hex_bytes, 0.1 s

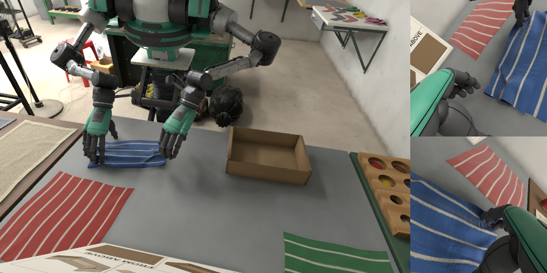R -303 543 564, -1 100 -1, -11 -1 -99, 96, tips 15 -13 123, 21 108 123, 4 110 125, -13 105 122, -28 104 103. L -76 500 543, -1 100 -1, 57 1 82, 82, tips 15 2 124, 21 -96 126, 4 -95 125, -12 -95 122, -28 -97 106. Base. Camera 1357, 3 65 76, 100 -5 0

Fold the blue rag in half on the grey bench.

8007F780180080080000080080080080080080080080080080080080080080080080080080080080080025E800800800800800800800800800800800800800800800800800800
